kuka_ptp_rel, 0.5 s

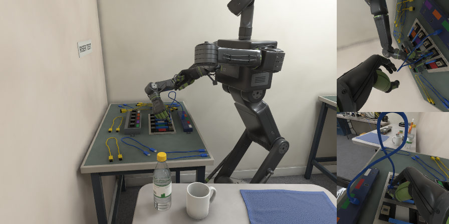R joints 32 38 -40 89 93 -78 -32, 394 -132 44, -45 21 -87, 38 93 3, 0, tips 16 37 123, 17 54 126, 6 45 63, -11 43 56, -22 42 51. L joints 97 -1 -104 131 -155 94 -145, 354 -97 242, 84 19 -51, -17 98 9, 28, tips 15 -25 124, 24 -68 125, 7 -68 125, -10 -40 66, -21 -39 60. Torso joints 453. Base. Camera 832 1007 553, -33 -87 -35, -93 36 -1

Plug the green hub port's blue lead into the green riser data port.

R: PTP_REL {A1 -0.12, A2 0.19, A3 0.05, A4 0.74, A5 -0.08, A6 0.09, A7 0.51}
L: PTP_REL {A1 0.00, A2 -0.10, A3 0.00, A4 0.23, A5 -0.04, A6 0.31, A7 0.14}
